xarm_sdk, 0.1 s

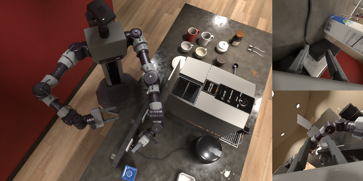R 586 -58 284, 8 99 14, 81 1 -58, 50. L 783 -15 65, 31 -75 -59, 44 -44 79, 52. Camera 905 -29 1268, -39 11 -91, 29 96 -1
right.set_servo_cartesian([586.3, -58.0, 283.7, -76.3, -53.4, -16.0])
right.set_gripper_position(409)
left.set_servo_cartesian([783.1, -14.8, 64.8, 126.9, 11.1, 30.6])
left.set_gripper_position(427)

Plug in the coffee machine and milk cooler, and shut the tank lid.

right.set_servo_cartesian([586.2, -58.1, 283.8, -76.3, -53.4, -16.0])
left.set_servo_cartesian([779.4, -19.0, 64.8, 126.8, 11.2, 30.6])
left.set_gripper_position(241)
